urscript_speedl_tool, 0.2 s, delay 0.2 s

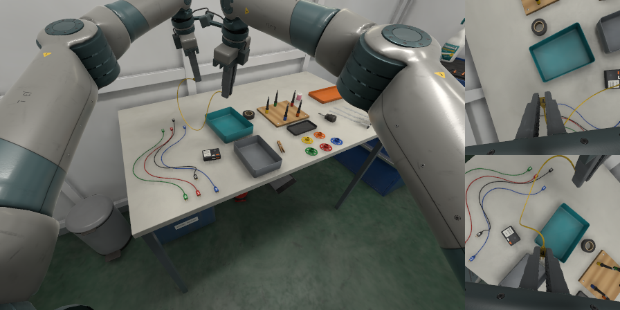R -18 291 620, -13 96 24, 49 -15 86, 11. L -137 293 759, 8 97 22, 28 19 -94, 11. Camera 531, 0 68 73, 100 0 0

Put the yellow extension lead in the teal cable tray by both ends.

speedl(in_tool([-0.011, 0.103, 0.008, -0.16, 0.17, -0.49]), a=5) # right
rq_move(255) # right
speedl(in_tool([0.097, 0.040, -0.005, -0.15, 0.26, 1.44]), a=5) # left
rq_move(254) # left
